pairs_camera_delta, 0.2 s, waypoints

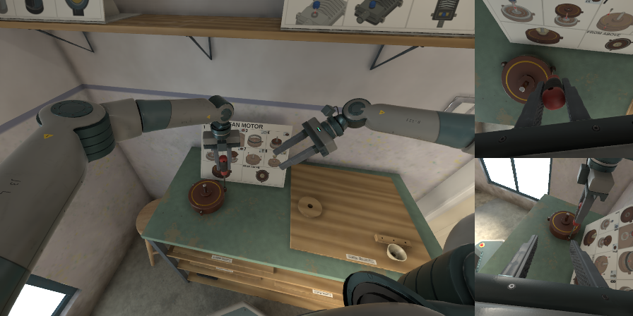R 148 2 623, -78 51 37, -13 -70 70, 60. L -56 33 740, 0 71 70, 100 -7 7, 33. Base. Camera 1590, 0 -71 -70

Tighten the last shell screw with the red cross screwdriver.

R: position x=+0 y=+0 z=+0 | L: position x=+2 y=+2 z=+0 rotation rx=-0.1 ry=+18.1 rz=+17.3 grip=-10 | base forward=+0 left=+0 turn_left=+0.0
